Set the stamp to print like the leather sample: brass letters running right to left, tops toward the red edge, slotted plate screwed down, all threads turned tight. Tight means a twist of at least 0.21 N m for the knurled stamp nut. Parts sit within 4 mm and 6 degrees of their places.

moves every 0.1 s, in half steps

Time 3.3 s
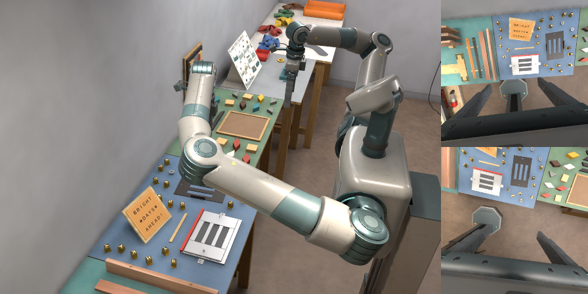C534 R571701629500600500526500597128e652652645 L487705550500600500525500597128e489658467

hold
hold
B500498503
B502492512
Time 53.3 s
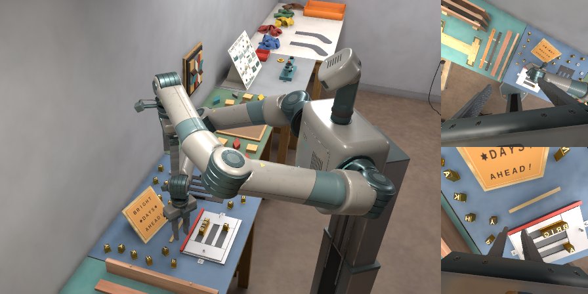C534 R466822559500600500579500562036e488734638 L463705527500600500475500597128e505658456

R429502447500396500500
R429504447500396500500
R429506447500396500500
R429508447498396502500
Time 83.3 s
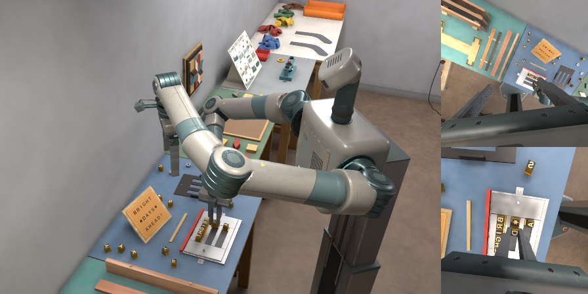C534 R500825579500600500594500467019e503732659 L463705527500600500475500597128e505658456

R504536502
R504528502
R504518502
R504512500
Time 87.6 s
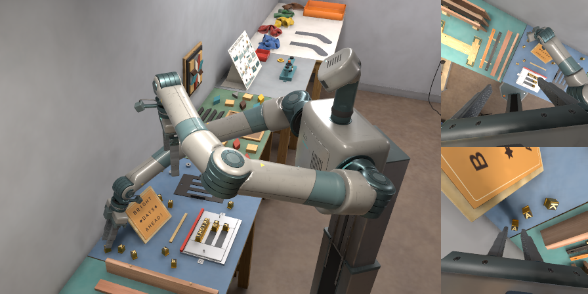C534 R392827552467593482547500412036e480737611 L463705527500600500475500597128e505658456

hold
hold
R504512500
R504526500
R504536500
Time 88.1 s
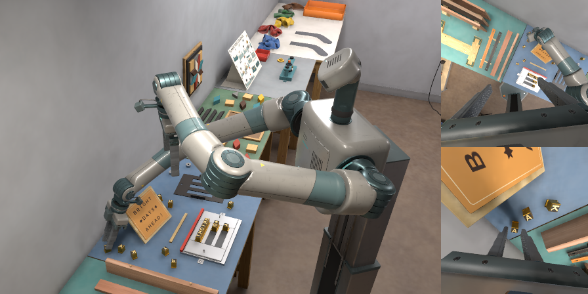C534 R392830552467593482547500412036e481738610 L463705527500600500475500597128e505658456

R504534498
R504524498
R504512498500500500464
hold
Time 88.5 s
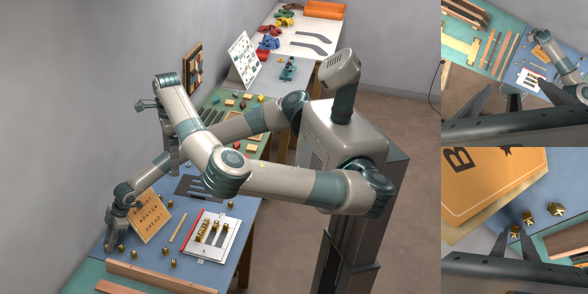C534 R392834552468593482547500412019e481740607 L463705527500600500475500597128e505658456

R504496498
hold
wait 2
R504492498
R504474498
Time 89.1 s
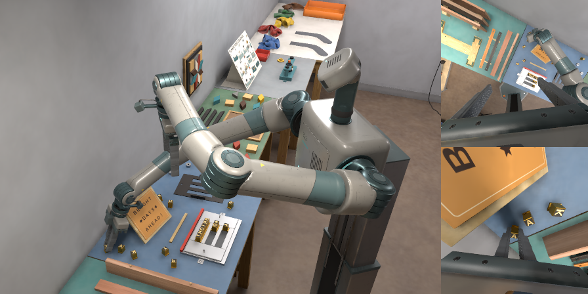C534 R392834552468593482547500412019e481740607 L463705527500600500475500597128e505658456

R504454498
R508436501500496502500
R518432499500492500500
R542440495500476500500
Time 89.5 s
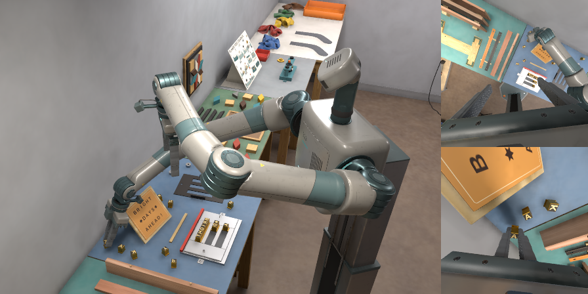C534 R393826552467593482549500413019e481736613 L463705527500600500475500597128e505658456

R571452490500458500500
R611470493500434500500
R643480495500414500500
R666488503500400498500
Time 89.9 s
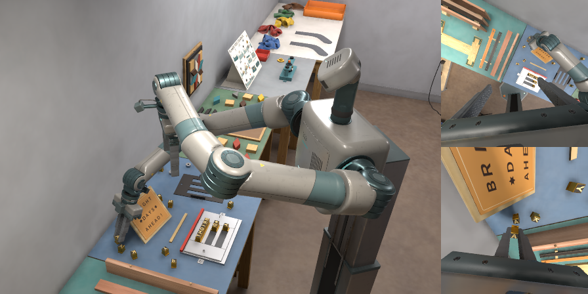C534 R408820551474593473574501433019e484734628 L463705527500600500475500597128e505658456

R678490511498392498500
R683494522498388498500e535482582
R685496528498386498500
R684498536500386498500
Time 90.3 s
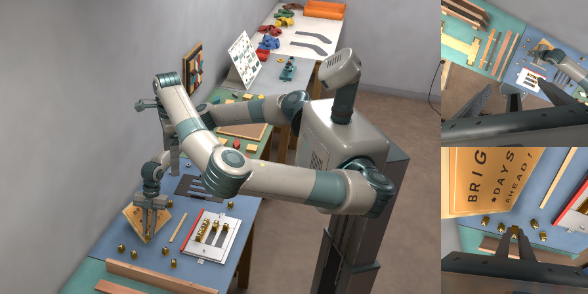C534 R438818555495593463600501491019e491731644 L463705527500600500475500597128e505658456

R684502542500386498500
R681504546500388498500
R681506550500388496500
R675508549500390496500
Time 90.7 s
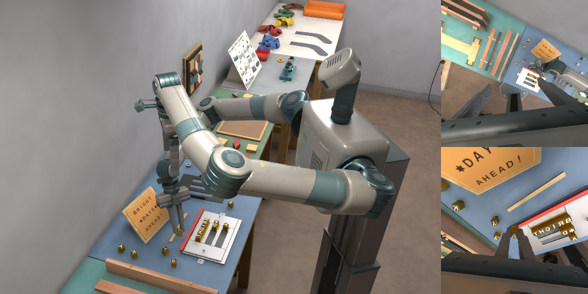C534 R464819562516593467589501547019e496729653 L463705527500600500475500597128e505658456

R663508547500394498500e509496513
R640508537500410498500
R612508529500428498500
R575506517500452498500
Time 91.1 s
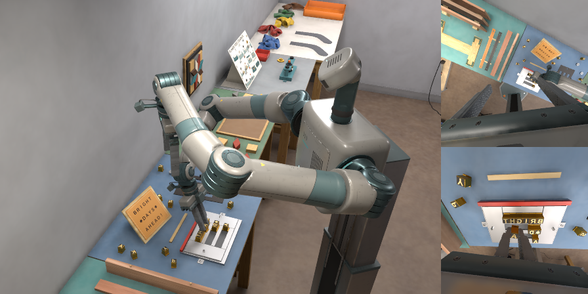C534 R492821570533593483544500590019e498728656 L463705527500600500475500597128e505658456

R544502509500472498500
R520500503
hold
hold
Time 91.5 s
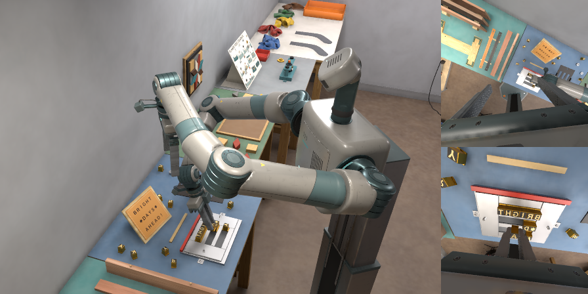C534 R498822572536592488533500595019e498729655 L463705527500600500475500597128e505658456

hold
R502508498
R502520498500498502500
R502532498
R502538500
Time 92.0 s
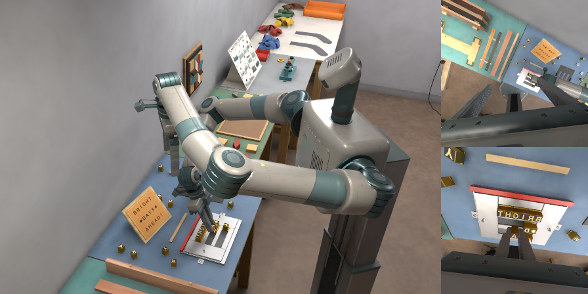C534 R497824571536593488532500595019e498730655 L463705527500600500475500597128e505658456

R502536500
R502528500
R502518498
R504510498
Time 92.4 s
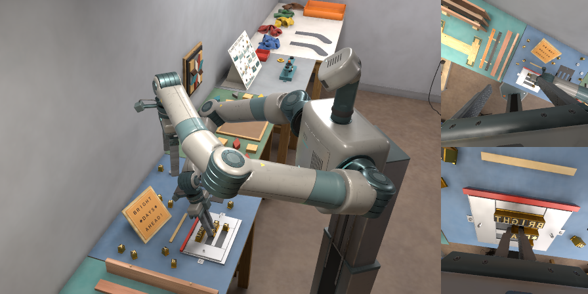C534 R497830572536593488532500595019e499733653 L463705527500600500475500597128e505658456

R504504498
hold
hold
hold
R504498498500500498510
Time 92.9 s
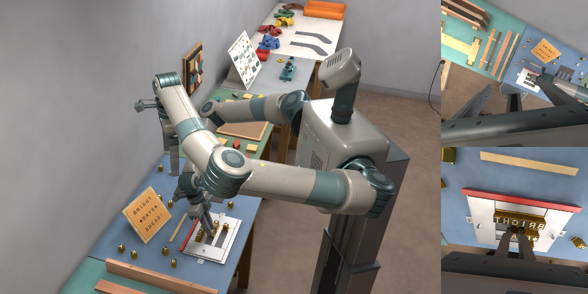C534 R497831572535593488532500595019e499733653 L463705527500600500475500597128e505658456

R504498498500500498506
hold
hold
R500494500
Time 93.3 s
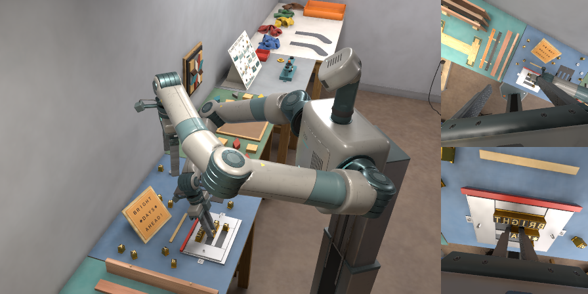C534 R498831572536592488532500595025e499734653 L463705527500600500475500597128e505658456

R500484500
R500474498
R502464498
R502462496502498502500
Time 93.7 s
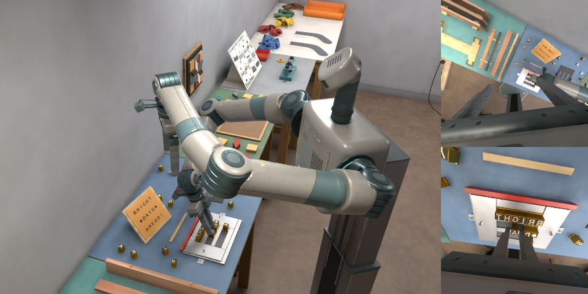C534 R497827572536592488532500595025e498732654 L463705527500600500475500597128e505658456

R498464496502496502500
R483472491502488504500
R463480484501474508500
R438486472503454516511e450490439
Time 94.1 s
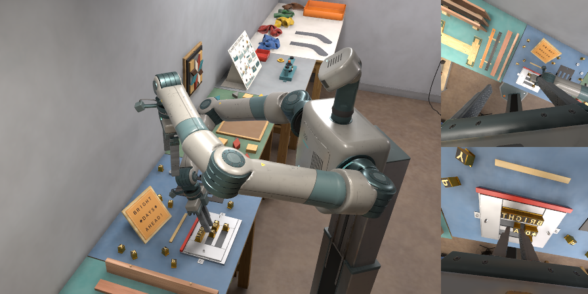C534 R494823570534594492523500597028e496730652 L463705527500600500475500597128e505658456

R410490460503434522500
R387494449500420528500
R375500442498410530500
R372506440494408532500
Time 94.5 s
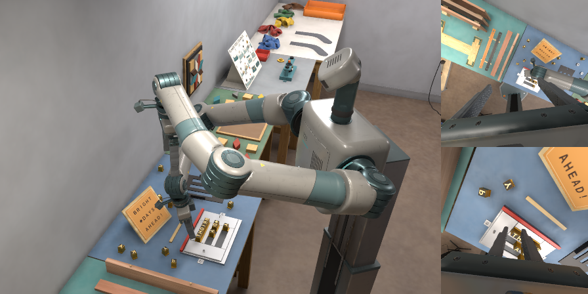C534 R474822561520598504476501597036e486728637 L463705527500600500475500597128e505658456

R372514440490410531500
R385516443488418527500
R405518452489432521500
R432514464489450515500
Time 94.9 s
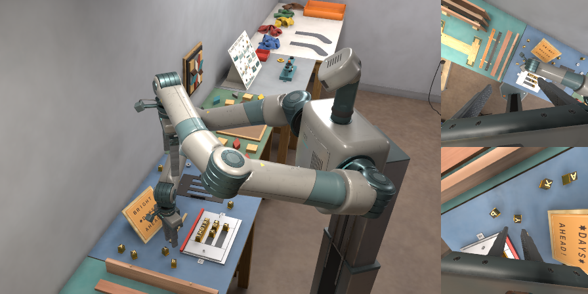C534 R457825553505600503438501578036e480727625 L463705527500600500475500597128e505658456

R459508477491470511500
R481504487495484508500
hold
hold
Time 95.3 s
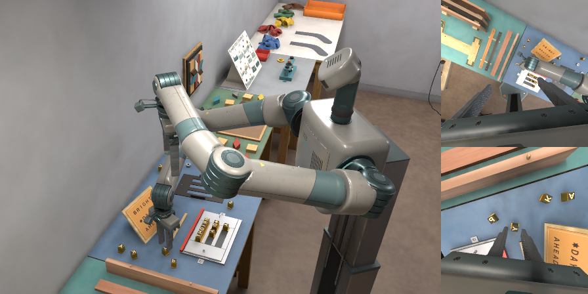C534 R451826550500600500427500568036e480728624 L463705527500600500475500597128e505658456

hold
hold
R502512500
R502528500500502500500
R502538500
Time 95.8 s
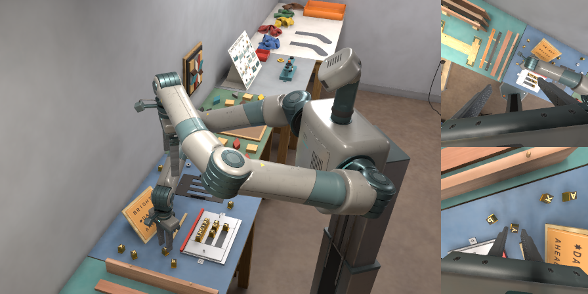C534 R451829550500600500428500569036e480729623 L463705527500600500475500597128e505658456

R502538498
R502524498
R504512498500500500464
hold
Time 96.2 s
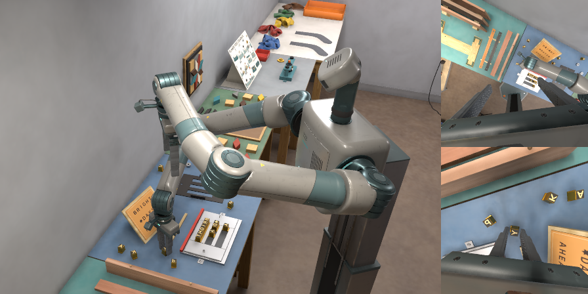C534 R451834550500600500428500569019e481731622 L463705527500600500475500597128e505658456

hold
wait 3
R502494498
R502478498
R502456498
